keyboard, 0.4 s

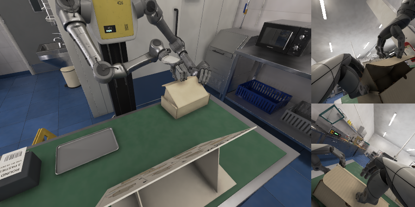R 136 397 737, 31 90 -29, 58 -42 -70, 49, tips 13 18 134, 25 83 136, 6 84 135, -12 83 131. L 261 447 756, -33 51 -79, -6 83 56, 33, tips 15 -28 134, 25 -78 135, 6 -76 135, -11 -73 131. Base. Camera 1420, -1 62 78, 100 2 0

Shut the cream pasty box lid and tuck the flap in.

R> d12 f24 s18 x1 thumb 0 1 1 L> z2
